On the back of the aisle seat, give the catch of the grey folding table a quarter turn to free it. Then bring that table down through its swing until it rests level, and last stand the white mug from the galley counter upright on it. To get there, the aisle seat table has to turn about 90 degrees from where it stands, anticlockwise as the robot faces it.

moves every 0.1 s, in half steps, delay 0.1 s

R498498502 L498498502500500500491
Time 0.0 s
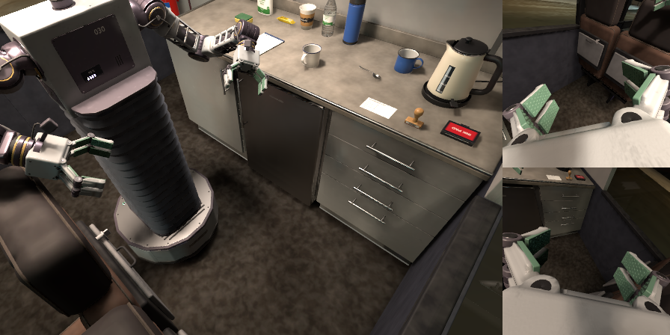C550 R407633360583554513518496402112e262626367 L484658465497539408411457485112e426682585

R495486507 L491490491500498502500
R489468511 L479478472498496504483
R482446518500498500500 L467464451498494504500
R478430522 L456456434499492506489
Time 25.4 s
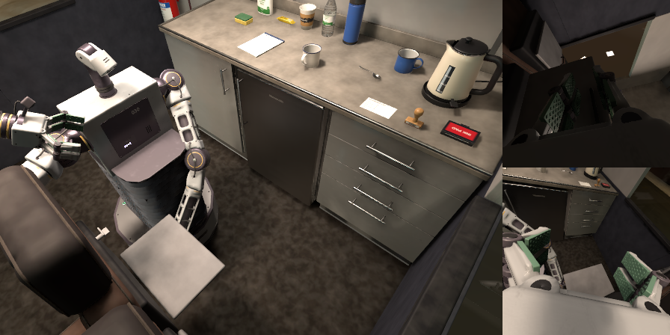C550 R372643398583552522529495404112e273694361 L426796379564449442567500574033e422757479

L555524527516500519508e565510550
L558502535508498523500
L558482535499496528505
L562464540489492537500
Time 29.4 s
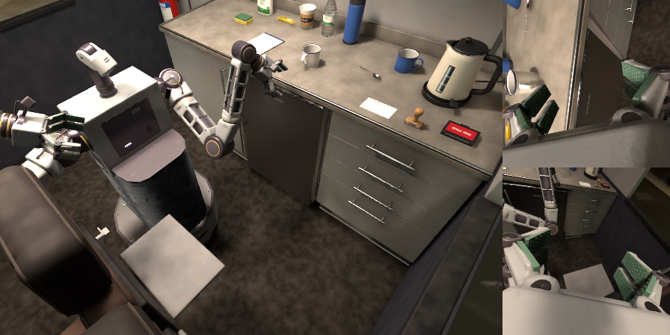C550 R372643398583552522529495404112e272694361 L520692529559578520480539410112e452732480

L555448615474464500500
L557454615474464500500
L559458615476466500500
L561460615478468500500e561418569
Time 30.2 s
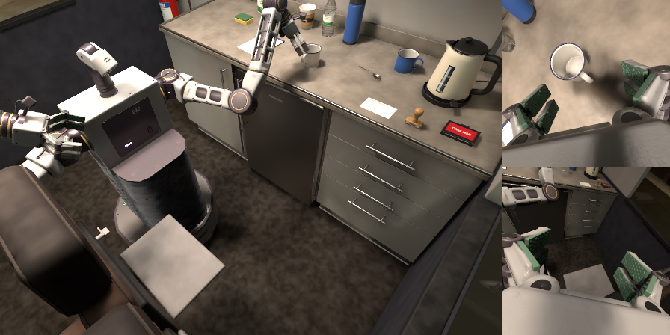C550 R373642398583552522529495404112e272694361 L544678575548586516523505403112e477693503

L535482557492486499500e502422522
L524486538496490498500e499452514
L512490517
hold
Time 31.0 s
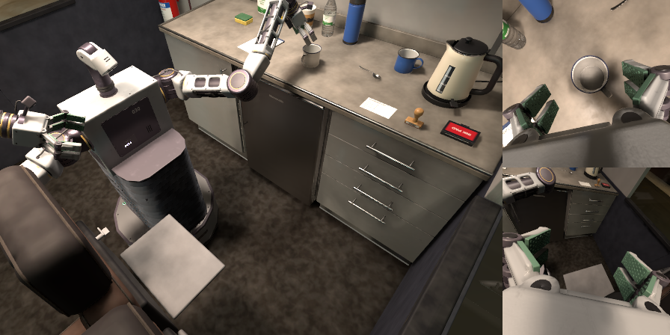C550 R373643398582552522529495404112e272694361 L550676584548587515530500405112e477682506

L516544502
L520558502
L522562502
L520558502
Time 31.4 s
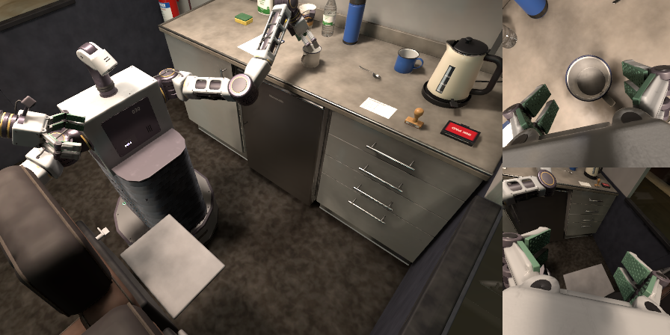C550 R373643398582552522529495404112e272694361 L555688584548587515530500405112e477688505

L516548502
L512536503
L508530503
L506524503
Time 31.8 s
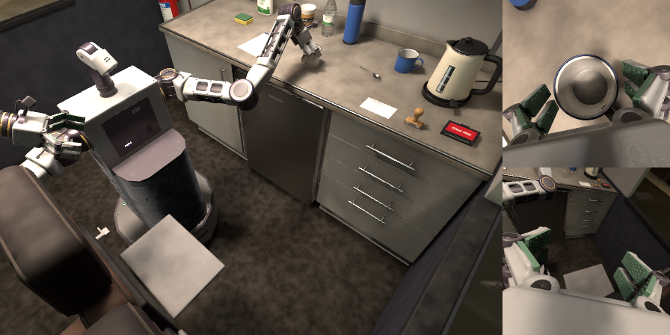C550 R373643398582552522529495404112e272694361 L558697585548587515530500405112e477693505

L504518504
hold
L498498500
L498496500500500500460
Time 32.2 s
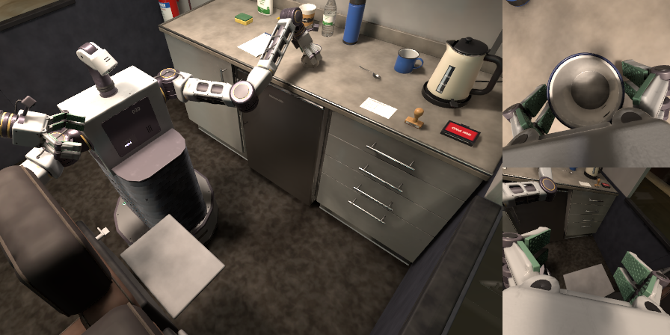C550 R373643398582552522529495404112e272694361 L559700585548587515530500405112e478694505

L498496500500500500460
L498496500500500500460
L498496500500500500469
hold
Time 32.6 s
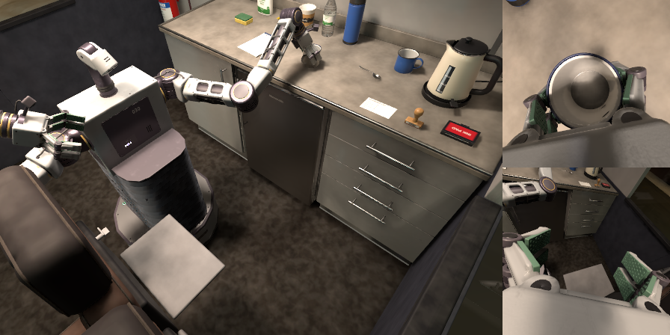C550 R373643398582552522529495404112e272694361 L559700585547587515530500405083e478694505

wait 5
L496496500
hold
hold
hold
L498466500
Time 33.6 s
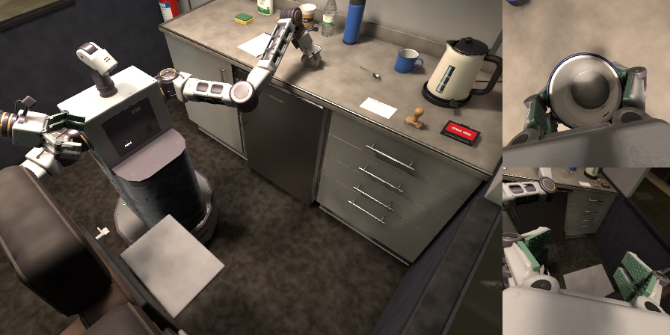C550 R373643398582552522529495404112e272694361 L559700585547587515530500405083e477694505

L497436494
L495418466500504500500
L491422430500508500500
L490444390500514500500
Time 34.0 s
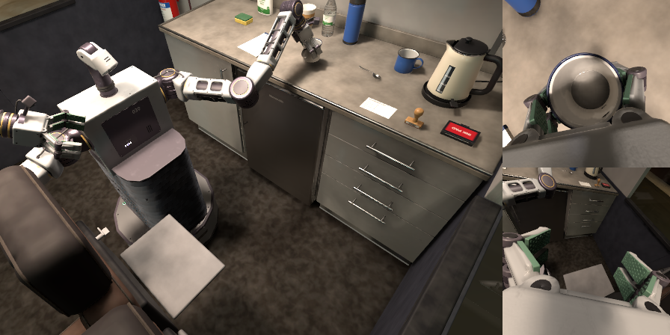C550 R373642398582552522529495404112e272694361 L558688580548587514528500404083e477688503

L487466367500518500500
L488484354500518500500
L488492354500518500500
L486496355500520500500
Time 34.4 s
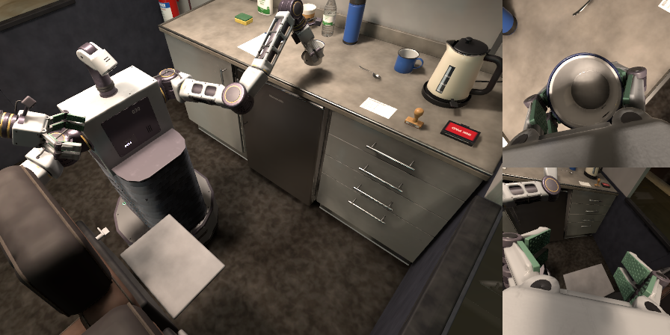C550 R373643398582552522529495404112e272694361 L556682552549587509517500401083e468690487

L485498357498522500500
L484498355498522500500
L483498357500522502500
L483498357500522502500
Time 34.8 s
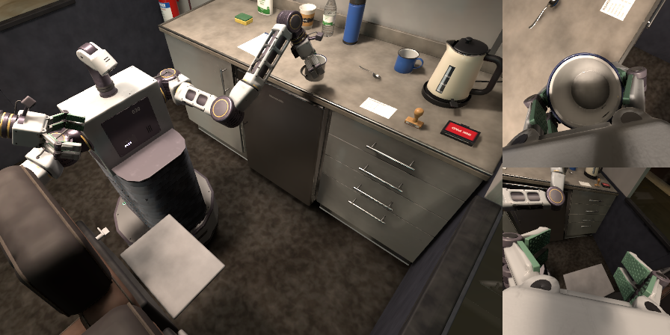C550 R373643398582552522529495404112e272694361 L553682522550586501502500400083e458693474

L481496357498524500500
L477496360498524500500
L475496358500526500500
L473500360500526500500
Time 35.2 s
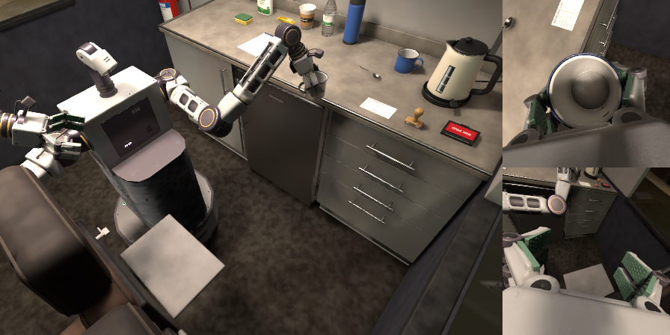C550 R372643398582552522529495404112e272694361 L549682492549587493485500401083e447694465

L471504360498526500500
L467508362498528500500
L463512365500528500500e460520478
L457516365498528500500e479544490
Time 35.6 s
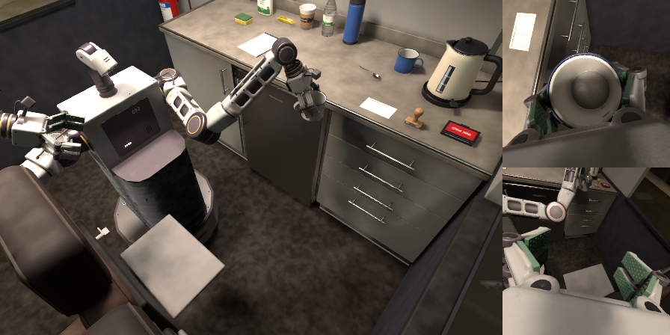C550 R372643398582552522529495404112e272694361 L542684462547587484466501406083e437696458

L453522366498530500500e492564501
L450530370498532500500e501570508
L446534374498534500500e499566510
L440540379498534500500e499560510
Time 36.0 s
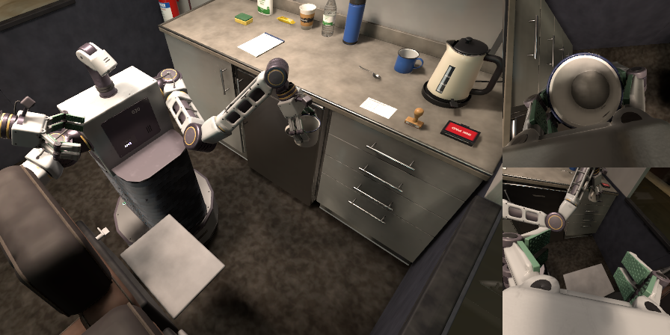C550 R372643398582552522529495404112e272694361 L532690433543587474447501415083e435710459

L433544384498534500500e497556510
L427546388498534500500e497554512
L422548393498536502500e495552514
L414548400498538502500e493548515
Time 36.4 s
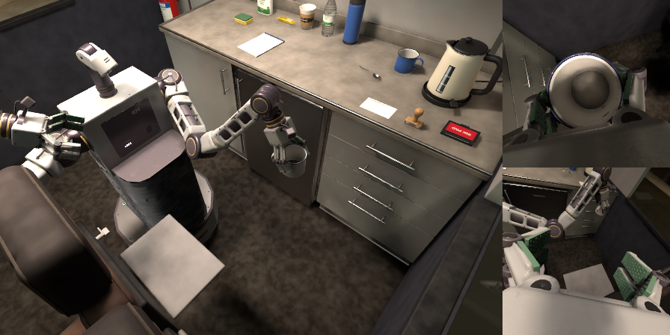C550 R372643398583552522529495404112e273694361 L517699408536587465428501430083e433721461

L407550404498538502500e491546513
L399548411498538500500e489544513
L396548419498538500500e489542513
L391546426498538500500e489540515
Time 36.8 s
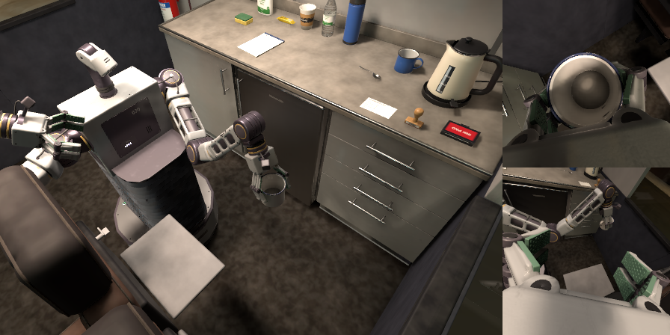C550 R372643398582552522529495404112e273694361 L497711388525587457413501451083e431731464

L383548433498538502500e494538517
L378546443498538502500e496538520
L373544452500538502500e490534517
L370542458500538500500e487532515
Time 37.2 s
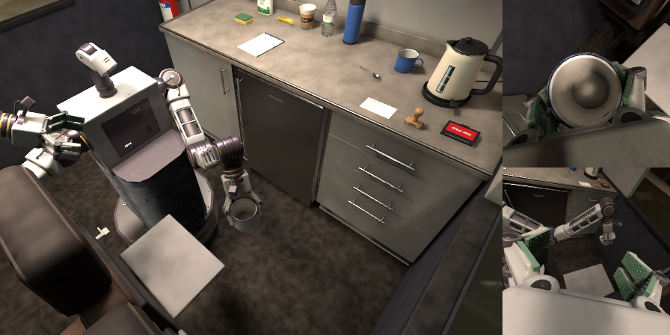C550 R372643398582552522529495404112e272694361 L472721374512587452403501476083e428739467

L366540464498536500500e489532515
L365542473498536502500e485532513
L368544480500536502500e485528513
L364548487500534502500e483528516
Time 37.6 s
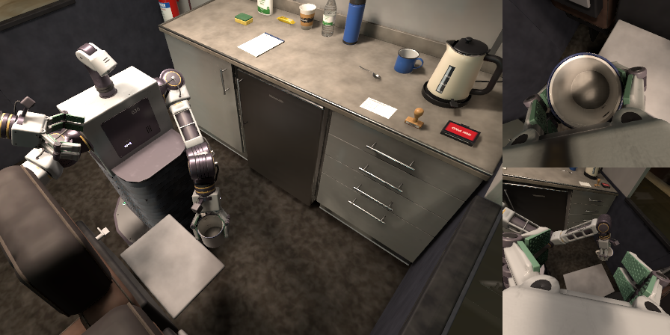C550 R372643398583552522529495404112e273694361 L444730367499587450400500502083e425746470

L369552492500532500500e490530519
L385556497500528502500e494528521
L408560501500522502500e488530519
L438560504498514502500e484530522
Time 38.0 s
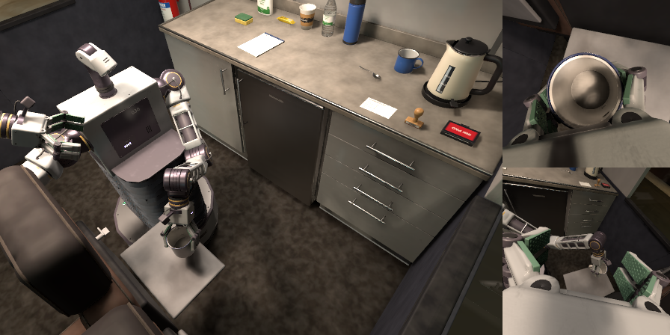C550 R372643398583552522529495404112e273694361 L418742365489587452403500522083e422752474

L464560503500508500500
L486546503500504500500
L496532502
L502516504
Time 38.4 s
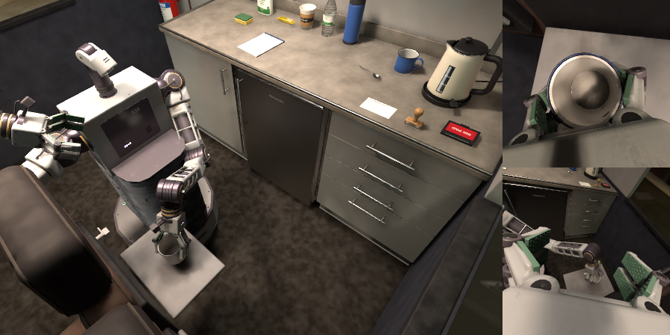C550 R372643398583552522529495404112e273694361 L411754365486587452404500528083e420757478

hold
hold
L500496502
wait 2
L500496504
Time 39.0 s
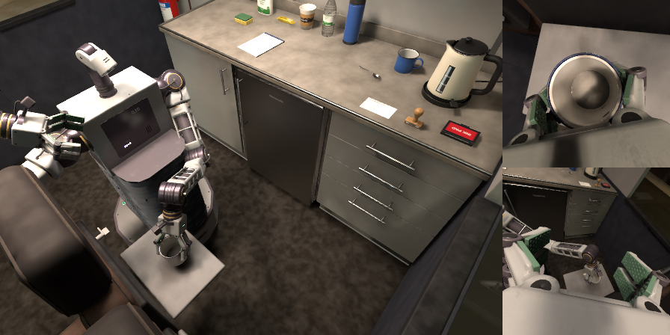C550 R372643398583552522529495404112e273694361 L412756365486587452404500528083e420757478

L502496504
hold
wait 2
L500498502
L500502504
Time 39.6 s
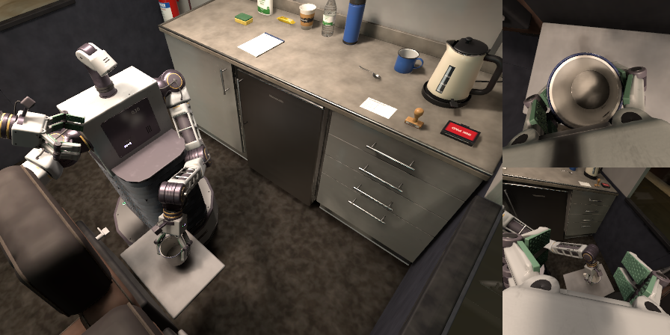C550 R372643398583552522529495404112e273694361 L412756365486587452404500528083e420757479

L500508504
L498508502
L498508502
L500508502
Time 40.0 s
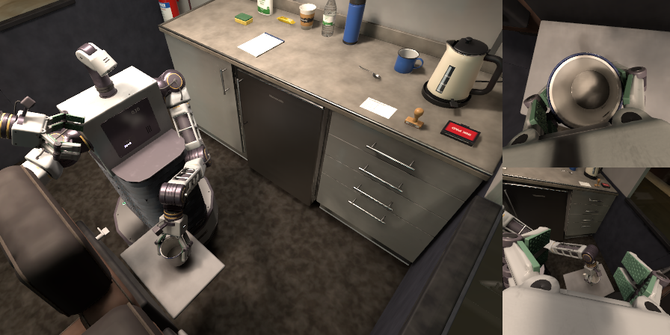C550 R372643398583552522529495404112e273694361 L412758365486587452404500528083e420758479

L500508502
L500508502
L500496502
hold
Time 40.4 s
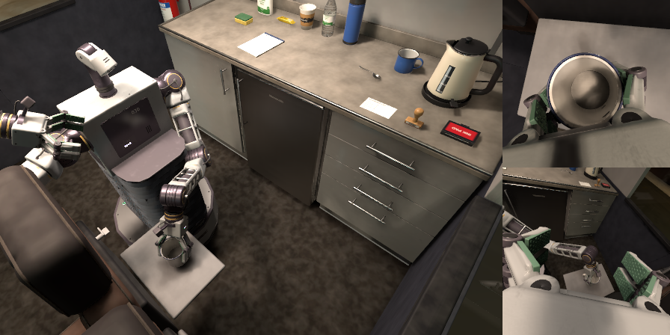C550 R372643398583552522529495404112e273694361 L412759365486587452404500528083e419759480

hold
hold
hold
hold
L500496502500500500528
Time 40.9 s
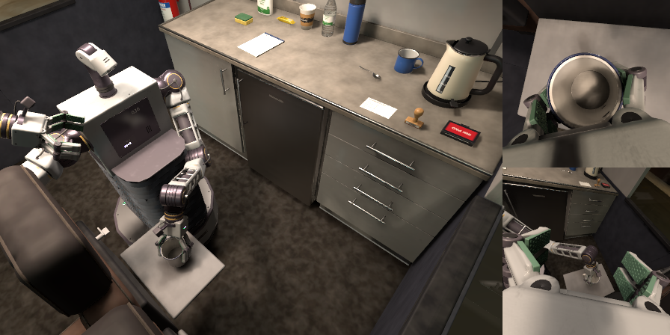C550 R372643398583552522529495404112e273694361 L412759365486587452404500528083e419759480

hold
hold
hold
hold
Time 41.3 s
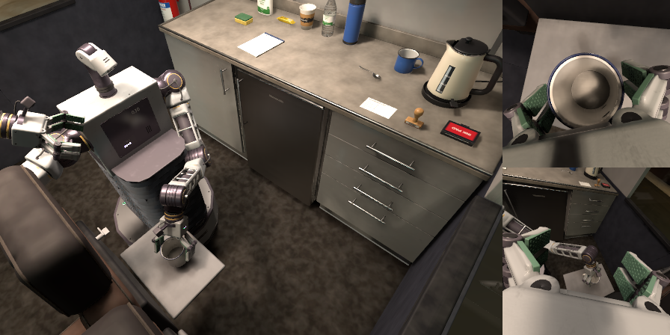C550 R372643398583552522529495404112e273694361 L412759365486587452404500528112e419759480

hold
L501492506
L501474514
L506450524
L509428531
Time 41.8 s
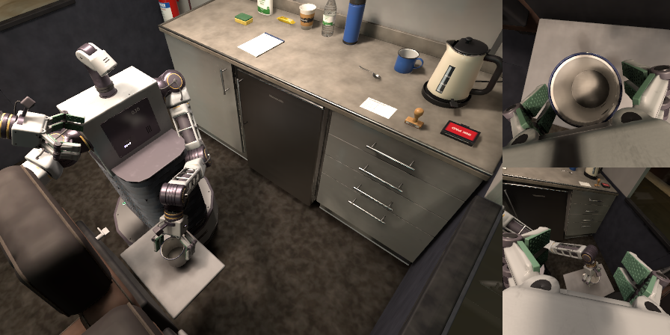C550 R372643398583552522529495404112e273694361 L412756367486587452404500528112e420758479

L509418535
L508414537e517478484
L509420535
L507438529
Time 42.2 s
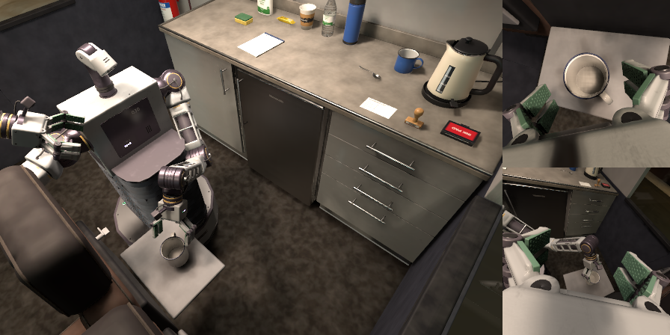C550 R372643398583552522529495404112e273694361 L414740373486587452404500528112e423754477

L504456520
L501478510
L500490504
hold
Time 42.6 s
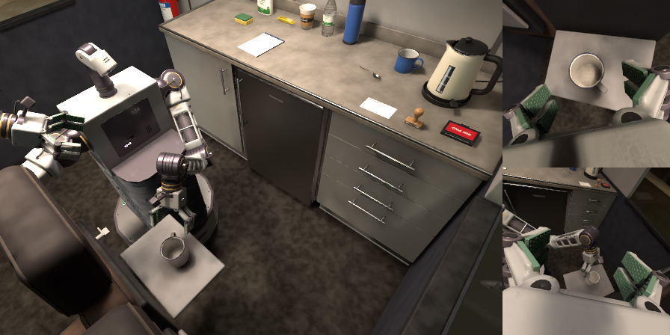C550 R372643398583552522529495404112e273694361 L415733376486587452404500528112e423753475

hold
hold
hold
hold
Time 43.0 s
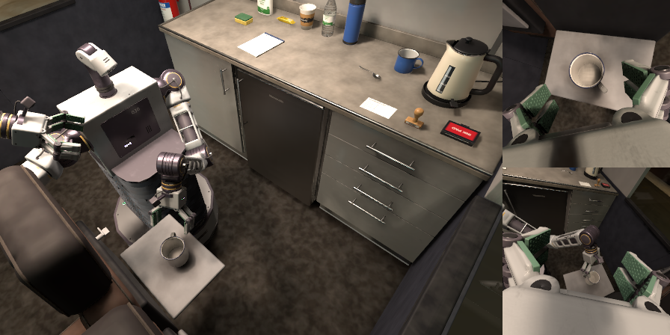C550 R372643398583552522529495404112e273694361 L415732376486587452404500528112e423753475

hold
hold
hold
hold
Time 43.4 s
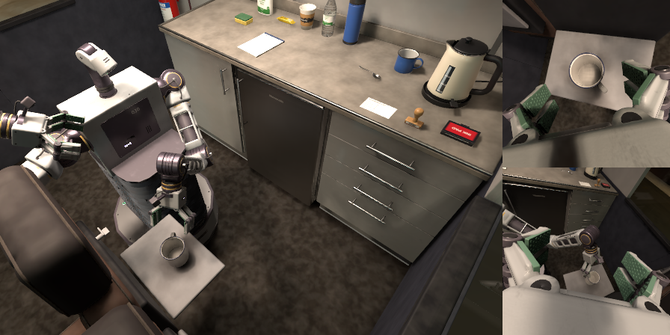C550 R372643398583552522529495404112e273694361 L415732376486587452404500528112e423753475

done
